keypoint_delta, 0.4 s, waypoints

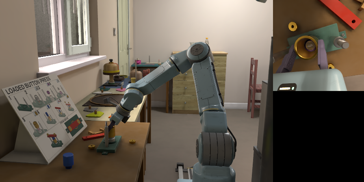R -118 410 1238, -55 82 12, 21 0 98, 50. Camera 491, 0 19 98, 100 1 0

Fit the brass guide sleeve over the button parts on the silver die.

R500509500501499510498499491
